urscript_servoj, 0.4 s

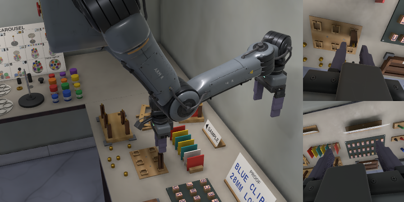R joints 24 -9 -10 79 -14 -105 27, 546 -97 368, 0 0 -100, 0 -100 0, 94. L joints 8 25 -60 85 -42 -61 99, 248 100 119, 0 0 -100, 1 -100 0, 32. Torso joints 752. Base. Camera -82 -958 1035, 23 81 -54, 96 -29 -3
servoj([0.4153, -0.1485, -0.1773, 1.3843, -0.2482, -1.8274, 0.4631]) # right
rq_move(0) # right
servoj([0.1400, 0.4298, -1.0474, 1.4797, -0.7296, -1.0566, 1.7360]) # left
rq_move(168) # left
set_torso([0.752])
set_base([0.000, 0.000, 0.0000])

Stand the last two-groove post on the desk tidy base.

servoj([0.1429, 0.4288, -1.0581, 1.4710, -0.7126, -1.0477, 1.7269]) # left
